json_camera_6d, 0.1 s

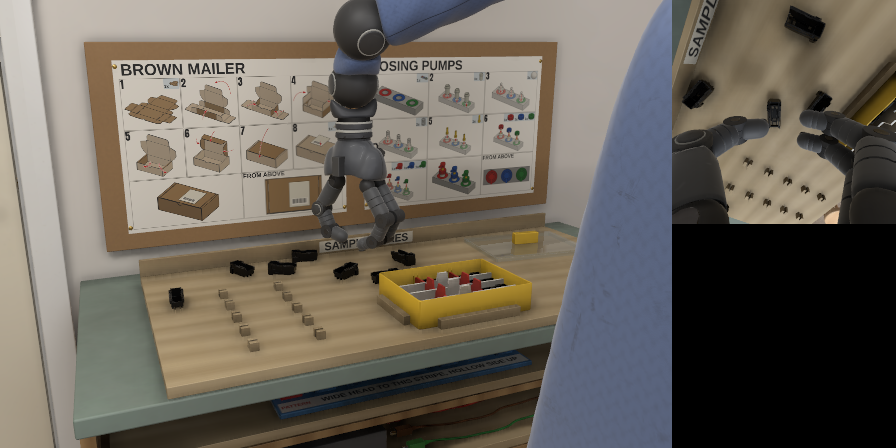R 32 34 1037, 2 97 23, 78 13 -61, 34, tips 0 -30 158, 15 27 160, -15 28 161. Base. Camera 364, -1 -97 -25
{"arm": {"position": [0.032, 0.034, 1.037], "rotation": [0.624, -0.191, 0.757, 0.781, 0.131, -0.611], "gripper": 0.034, "thumb": [0.000, -0.030, 0.158], "index": [0.015, 0.027, 0.160], "middle": [-0.015, 0.028, 0.161]}, "base": [0.000, 0.000, 0.000]}

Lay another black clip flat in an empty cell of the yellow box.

{"arm": {"position": [0.020, 0.055, 1.051], "rotation": [0.590, -0.199, 0.783, 0.808, 0.129, -0.576], "gripper": 0.035, "thumb": [0.000, -0.030, 0.158], "index": [0.015, 0.027, 0.160], "middle": [-0.015, 0.028, 0.161]}, "base": [0.000, 0.000, 0.000]}
